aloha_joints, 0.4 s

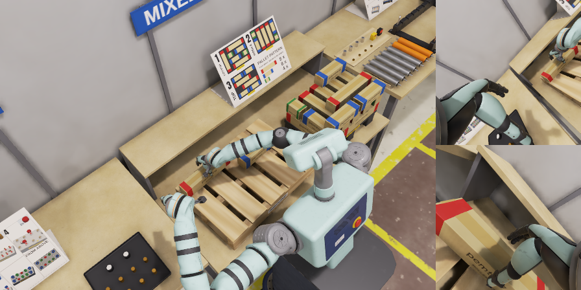R joints 99 7 -89 47 78 -69 93, 643 101 174, 0 0 -100, 100 3 0, 74, tips 12 -4 104, 17 83 105, 4 82 106. L joints 136 122 -90 122 130 -100 61, 396 400 495, 0 0 -100, -100 0 0, 81, tips 13 10 103, 18 -89 104, 3 -90 105. Torso joints 181. Base. Camera -233 619 1674, 50 -35 -80, -67 -74 -9
[2.382, 2.125, -1.570, 2.131, 2.277, -1.751, 1.058, 1.00, 0.013, 0.010, 0.103, 0.018, -0.089, 0.104, 0.003, -0.090, 0.105, 1.722, 0.116, -1.553, 0.822, 1.353, -1.203, 1.615, 0.92, 0.012, -0.004, 0.104, 0.017, 0.083, 0.105, 0.004, 0.082, 0.106, 0.181, 0.000, 0.000, 0.000]

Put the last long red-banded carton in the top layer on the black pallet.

[2.382, 2.125, -1.569, 2.131, 2.277, -1.751, 1.058, 1.00, 0.013, 0.010, 0.103, 0.018, -0.089, 0.104, 0.003, -0.090, 0.105, 1.686, 0.087, -1.565, 0.775, 1.316, -1.162, 1.603, 0.95, 0.012, -0.006, 0.104, 0.017, 0.083, 0.105, 0.004, 0.084, 0.105, 0.181, 0.000, 0.000, 0.000]
